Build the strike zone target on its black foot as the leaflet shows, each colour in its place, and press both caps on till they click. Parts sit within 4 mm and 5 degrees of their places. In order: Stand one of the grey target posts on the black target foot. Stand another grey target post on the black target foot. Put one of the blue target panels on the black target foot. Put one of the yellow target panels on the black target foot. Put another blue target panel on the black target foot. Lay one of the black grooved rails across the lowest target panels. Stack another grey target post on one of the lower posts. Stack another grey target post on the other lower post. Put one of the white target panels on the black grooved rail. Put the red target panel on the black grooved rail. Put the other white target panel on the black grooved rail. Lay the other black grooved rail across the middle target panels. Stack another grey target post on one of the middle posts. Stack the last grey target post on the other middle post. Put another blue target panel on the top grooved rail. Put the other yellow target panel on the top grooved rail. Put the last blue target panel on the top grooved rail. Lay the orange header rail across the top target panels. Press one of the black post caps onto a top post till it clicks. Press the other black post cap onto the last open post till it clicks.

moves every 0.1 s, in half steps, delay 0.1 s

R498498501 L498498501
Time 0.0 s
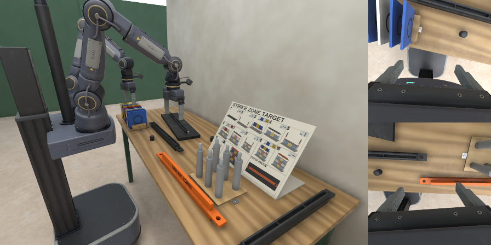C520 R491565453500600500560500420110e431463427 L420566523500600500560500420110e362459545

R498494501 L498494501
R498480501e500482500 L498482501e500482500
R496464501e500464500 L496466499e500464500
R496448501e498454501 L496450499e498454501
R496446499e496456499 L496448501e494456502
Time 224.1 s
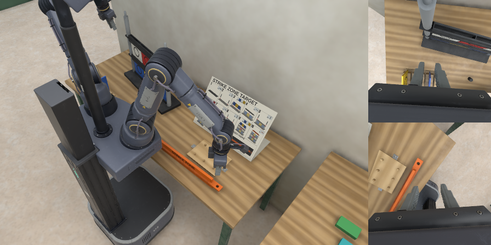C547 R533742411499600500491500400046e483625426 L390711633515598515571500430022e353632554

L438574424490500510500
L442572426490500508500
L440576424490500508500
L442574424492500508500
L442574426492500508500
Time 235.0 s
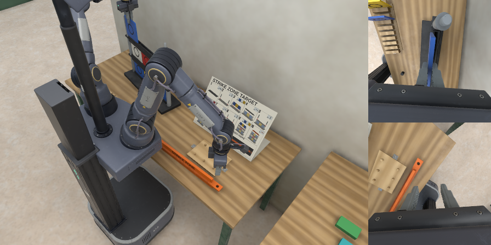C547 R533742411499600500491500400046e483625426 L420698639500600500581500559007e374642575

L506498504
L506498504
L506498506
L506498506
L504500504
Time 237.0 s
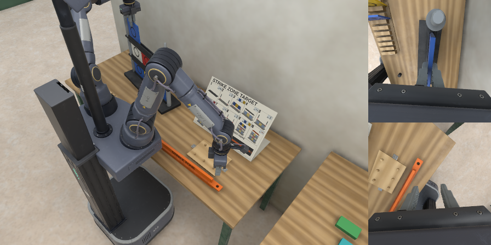C547 R533742411499600500491500400046e483625426 L422704641500600500581499559007e375645578

L498498498
hold
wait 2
L500498498500500500515
hold
L498496498
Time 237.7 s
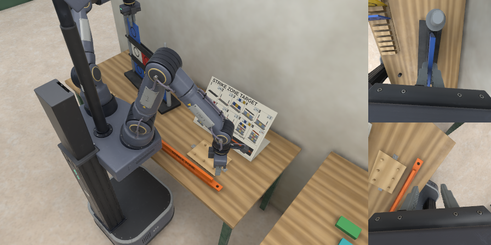C547 R533742411499600500491500400046e483625426 L422704641500600500581500559007e375645578

hold
hold
L498494498
L498472498
L494446498500502500500
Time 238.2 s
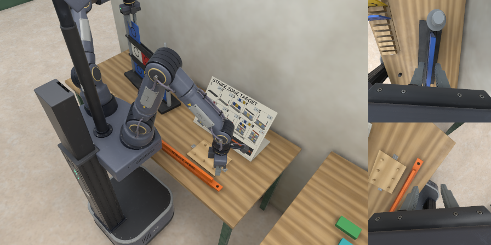C547 R533742411499600500491500400046e483625426 L422702641500600500581500559022e375644578

L466434494500514500500
L434444488500528500500
L406482482500540500500
L392524480500548500500
L386548480500550500500
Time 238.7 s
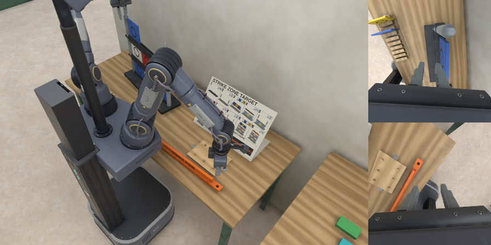C547 R533742411499600500491500400046e483625426 L408693638500600500592500539022e369640572

L388550480500550500500
L386550478500552500500e450486458
L388548478500550502500
L384550478498552502500
L386552478498552500500
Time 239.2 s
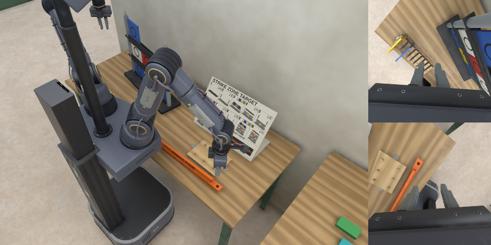C547 R533742411499600500491500400046e483625426 L375708632500600500599500490022e354634559

L390552480500550500500
L392556480500548500500
L398564482500546500500
L402574482500544500500
L416584484500538502500e460526508
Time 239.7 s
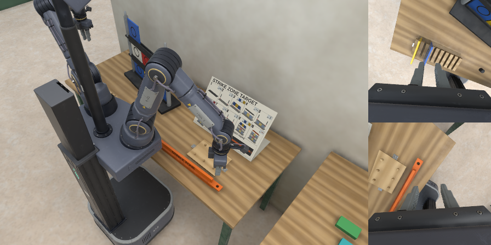C547 R533742411499600500491500400046e483625426 L350722628501600500588499453022e348635555

L424596486500534502500
L442604490500528500500
L454610490500522500500
L470614492502514500500
L482614494502508500500
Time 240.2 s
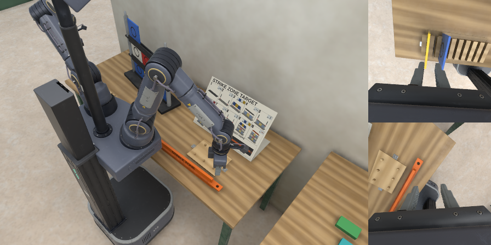C547 R533742411499600500491500400046e483625426 L334749625500600499573499431022e337645560

L490592498e474552530
L496566500500502502500e482542522
L500532500
L502510498
hold
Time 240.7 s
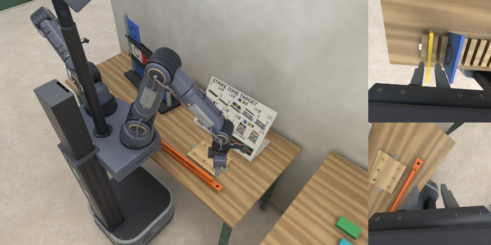C547 R533742411500600500491500400046e483625426 L332768625500600500571500429022e332657567

hold
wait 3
L502498500
hold
hold
hold
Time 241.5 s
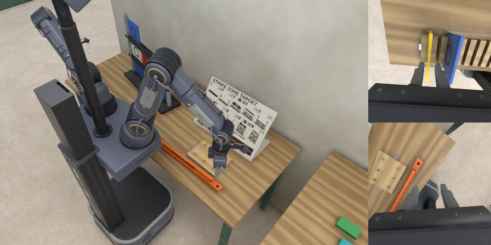C547 R533742411499600500491500400046e483625426 L332768625500600500571500429022e332656567

L500520502
L500542504
L500552504
L498544500500500500478
L500526500
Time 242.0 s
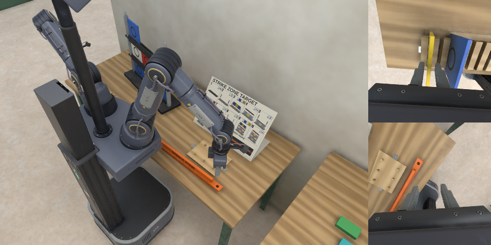C547 R533742411499600500491500400046e483625426 L332777626500600499571500429022e331663571

L500510498
L500502498
hold
hold
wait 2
L500474498
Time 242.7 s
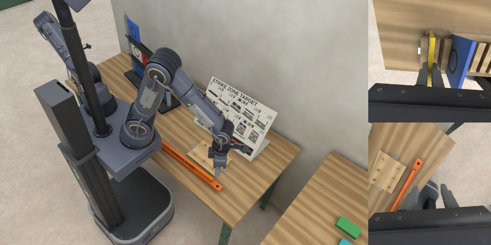C547 R533742411499600500491500400046e483625426 L332778626500600500571500429008e330664571

L500444498
L504410498500498500500
L512392498500494500500
L530386496500488500500
L548394492500482500500e536436462
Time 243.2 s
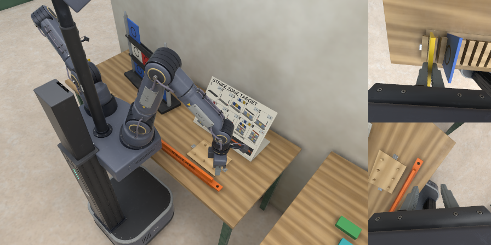C547 R533742411500600500491500400046e483625426 L333762626500600500572500431007e334653566

L570404490500476500500e540440466
L584416486500468500500
L596430484500464500500
L602440484500462498500
L604442482500460498500
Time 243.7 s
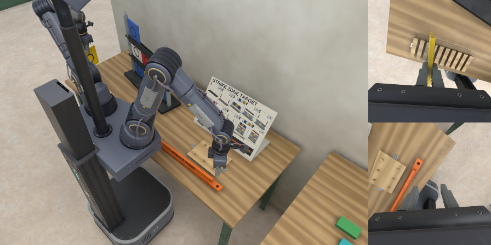C547 R533742411499600500491500400046e483625426 L355737623499600500588501453007e348636556

L602442484500460500500
L604442484500460500500
L604444484500460498500
L602444484500460498500
L604442484500460500500
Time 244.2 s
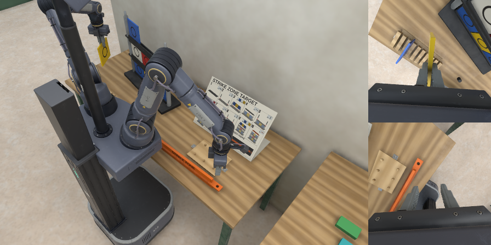C547 R533742411499600500491500400046e483625426 L379724619500600500599500484007e355631553

L602442484500460500500
L604442484500460498500
L602444482500460498500e516508524
L604442482500458500500
L602442484500458500500
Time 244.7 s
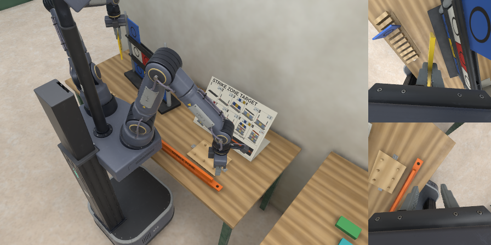C547 R533742411499600500491500400046e483625426 L410708614500600500597500524007e362631557

L602444484500460498500
L600446484500462498500
L596454484500462500500
L566488488500472500500
L534518494500486498500
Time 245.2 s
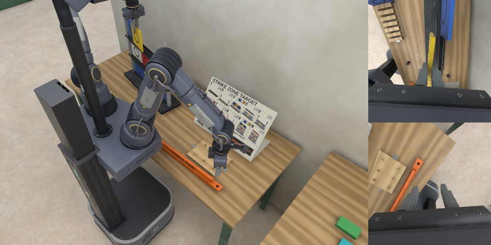C547 R533742411499600500491500400046e483625426 L436695611499600499583501555007e373634566

L510520498500494498500
L500508498
hold
hold
hold
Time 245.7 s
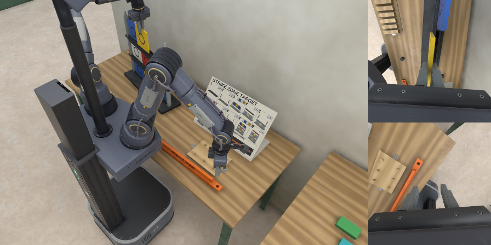C547 R533742411499600500491500400046e483625426 L439698610500600499581500559007e374635567

hold
hold
L496500500
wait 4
L502498502
L504498506
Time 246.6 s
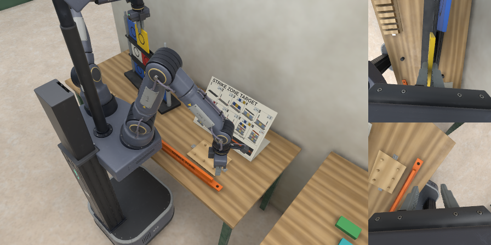C547 R533742411499600500491500400046e483625426 L439698611500600499581500559007e374635567

L506498506
L504498506
L504498506
L504498506
L506498504
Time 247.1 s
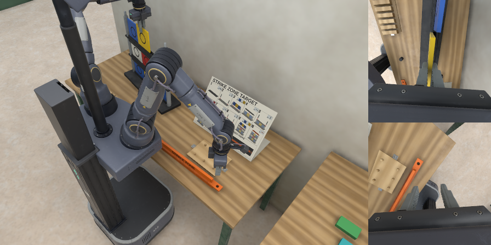C547 R533742411499600500491500400046e483625426 L440698613500600499581500559007e375636569

L506500504
L504500506
L502500504
L500504502
L498508498
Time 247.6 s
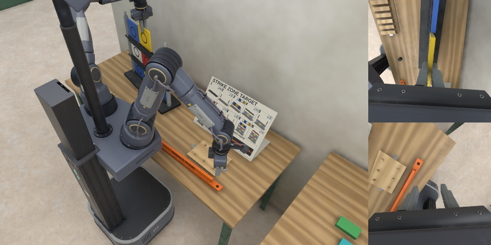C547 R533742411499600500491500400046e483625426 L442699614500600499581500559007e377637571

L498510498
L498508498
L498510500
L498510500
L496510498
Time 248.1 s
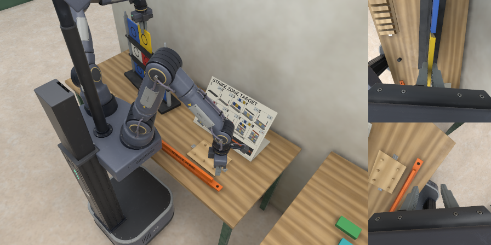C547 R533742411499600500491500400046e483625426 L442702614500600499581500559007e377637571

L498508498
L498508498
L498510498
L498510498
L496506500
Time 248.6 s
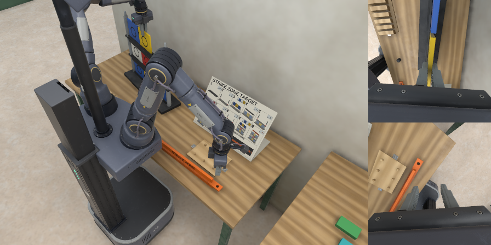C547 R533742411499600500491500400046e483625426 L442704614500600499581500559007e377638571

L496506500
hold
L498498500
hold
hold
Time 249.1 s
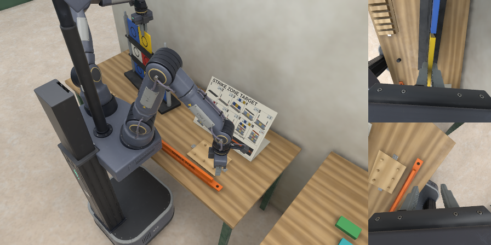C547 R533742411499600500491500400046e483625426 L442704614500600499581500559007e377638571

hold
hold
hold
L498498498500500500515
hold
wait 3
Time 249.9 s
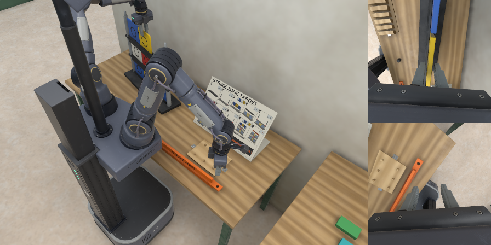C547 R533742411499600500491500400046e483625426 L442704614500600499581500559022e377638571

L498498500
L496494500
L496470498
L494442498500502500500
L474418498500510500500
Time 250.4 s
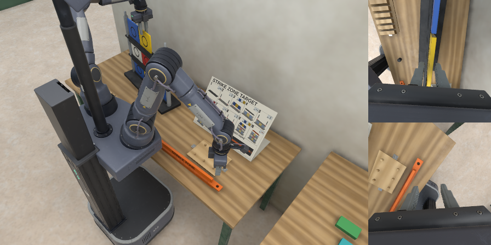C547 R533742411499600500491500400046e483625426 L442698614500600499581500558022e377637570

L448418498500520500500
L418466498500532500500
L398526500500540500500
L394564500500542500500
L396572500500542500500
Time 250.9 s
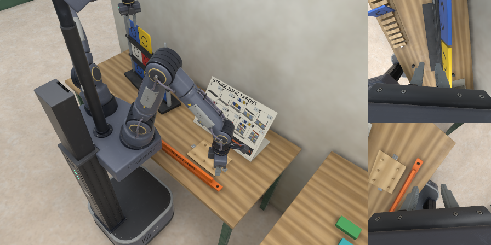C547 R533742411499600500491500400046e483625426 L424693614500600499593500537022e368632562

L398576498500542500500
L400576498500542500500
L398576498500542500500
L398576500500542500500
L398576500500542500500
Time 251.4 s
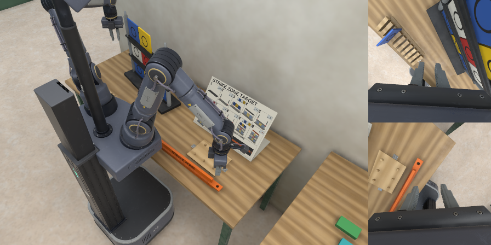C547 R533742411499600500491500400046e483625426 L395716614500600499600500496022e359628551

L396578498500542500500e478506498
L400576498502542500500e474510506
L400574498502542500500e474514512
L402574500500542502500
L400576500500542502500
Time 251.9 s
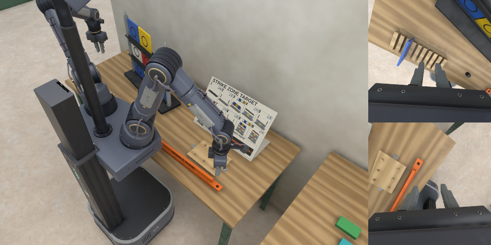C547 R533742411499600500491500400046e483625426 L368736614500600500591500459022e353631553

L398578498500542500500
L402578498502540500500
L418586500502534500500
L436594500500526500500
L462586500500516502500
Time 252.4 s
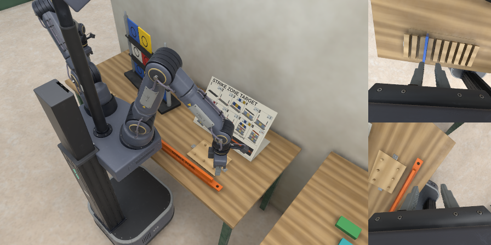C547 R533742411499600500491500400046e483625426 L346759613501600500573499432022e341643561

L484566498
L496534498502502500500
L500510498
hold
hold
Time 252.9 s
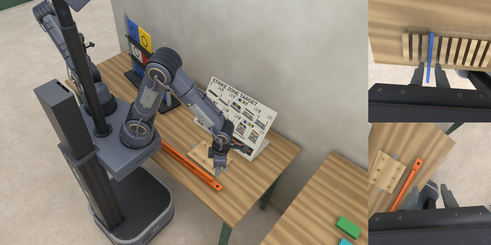C547 R533742411499600500491500400046e483625426 L344768613501600500571500430022e338648565

hold
hold
L500498500
L502498500
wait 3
L500520500e492516508
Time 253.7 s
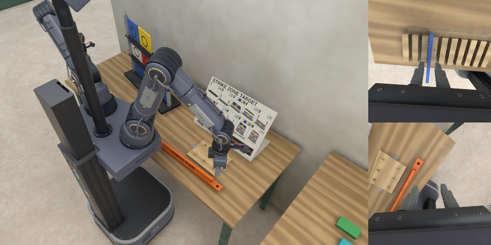C547 R533742411499600500491500400046e483625426 L344768613500600500571500430022e339648565

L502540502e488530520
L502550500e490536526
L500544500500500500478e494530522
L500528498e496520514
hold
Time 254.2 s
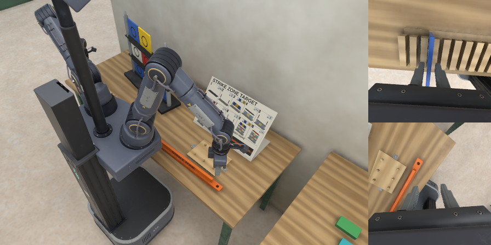C547 R533742411500600500491500400046e483625426 L344778614501600500571499430022e336655570

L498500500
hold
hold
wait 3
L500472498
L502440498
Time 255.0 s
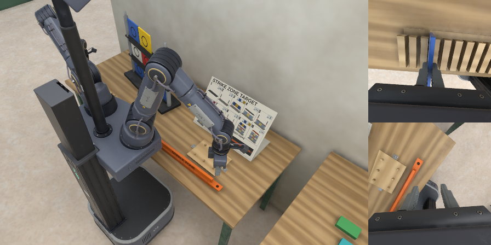C547 R533742411499600500491500400046e483625426 L344778614501600500571500430007e337654569

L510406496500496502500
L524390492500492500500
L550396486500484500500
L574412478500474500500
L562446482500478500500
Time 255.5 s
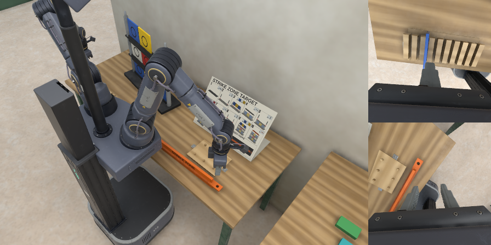C547 R533742411500600500491500400046e483625426 L349756612500600500575501434000e344640559

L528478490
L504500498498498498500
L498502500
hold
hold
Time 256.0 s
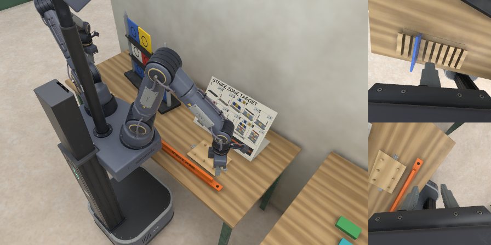C547 R533742411499600500491500400046e483625426 L357749610500600500581500442000e349635556

L482516504500506500522
L462536510500514500500
L444558516500518500500
L440570518500520500500
L456568514500516500500
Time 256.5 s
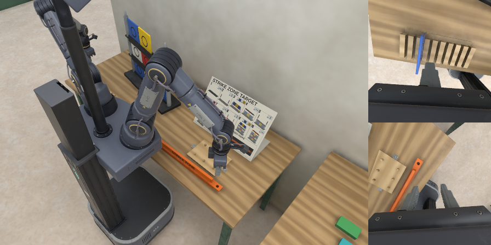C547 R533742411499600500491500400046e483625426 L351756612500600500576500435000e344640560

L478554506
L494528500
L500510498
hold
L500498500
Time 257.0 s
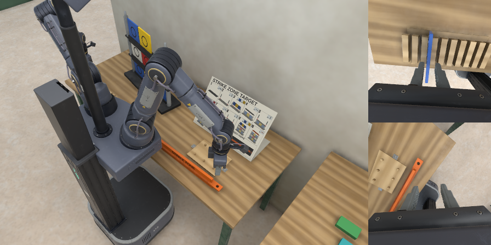C547 R533742411499600500491500400046e483625426 L345768614500600500572500430022e340648566

L498502500
L498520502
L498538502
L498546502
L500544500500502500478
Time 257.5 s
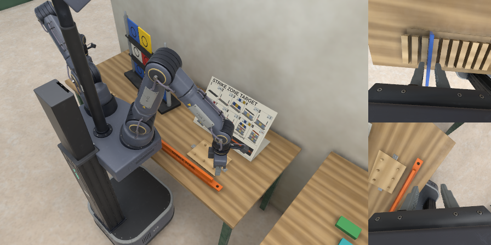C547 R533742411499600500491500400046e483625426 L345772614500600500572500430022e339651568

L500528500
L500510498
hold
L500498498
hold
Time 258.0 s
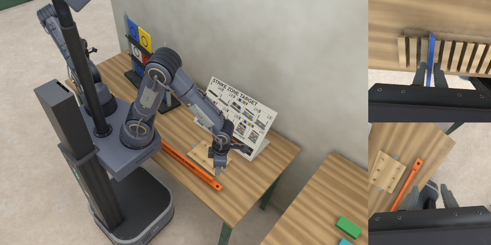C547 R533742411499600500491500400046e483625426 L345778615500600500571500430008e338655571

hold
hold
L500478500
L500458498
L500444498
L500438498e504464466
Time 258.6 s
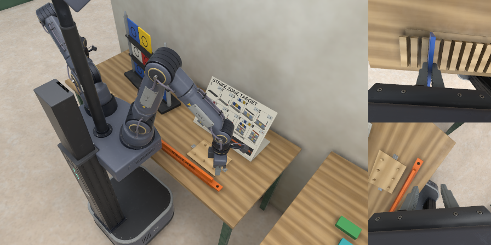C547 R533742411499600500491500400046e483625426 L345774615500600500571500430007e339652569

L502420498500498500500
L508404496500496500500
L534400488500488500500
L564408480500478500500
L592422474500468500500
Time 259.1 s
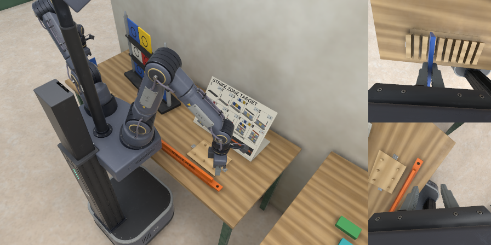C547 R533742411500600500491500400046e483625426 L347753614500600500574500433007e344639558

L602438470500464500500
L608442470500462498500
L606444468500462498500
L608444468500460500500
L606444470500460500500
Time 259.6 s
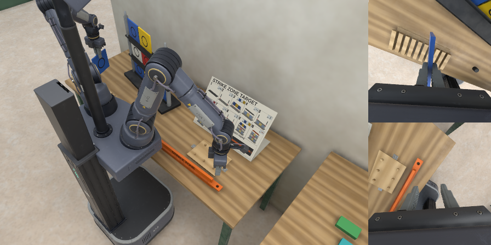C547 R533742411500600500491500400046e483625426 L376734606500600500593500462007e358627547

L608442470500462498500
L606442470500462498500
L604444470498462498500
L608442470500460498500
L606444470500460500500
